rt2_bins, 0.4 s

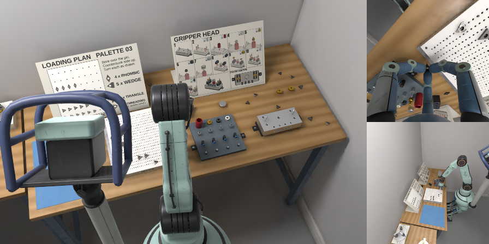R 320 -92 55, 1 -2 -100, 94 34 0, 7, tips 0 -13 132, 10 5 132, -9 5 132. Base. Camera -429 115 1409, 53 -17 -83, -31 -95 -1

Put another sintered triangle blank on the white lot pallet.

0 141 216 127 129 128 145 255 128 128 128 128 128 128 128 127 128 128 128 128
